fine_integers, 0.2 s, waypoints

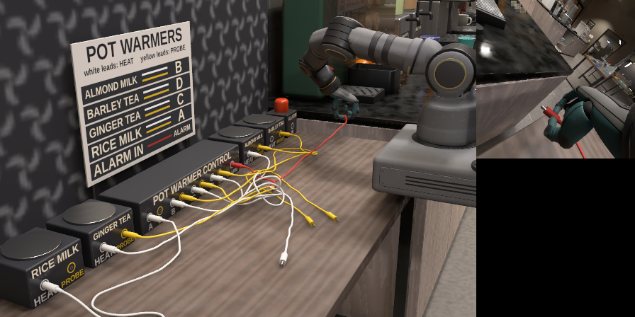R 404 -332 874, 4 -10 -99, -90 -43 0, 1, tips 15 29 90, 16 47 92, 6 38 52. Base. Camera -131 1318 1358, 46 -82 -33, -88 -48 -2
40430,-33193,87380,26003,-16496,1321,111,1485,2859,8998,1605,4664,9170,568,3795,5236,0,0,0

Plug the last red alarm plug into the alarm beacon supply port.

40380,-33117,87341,26103,-16361,1331,0,1674,4477,8118,1874,3071,7988,567,3798,5272,-2,-16,1
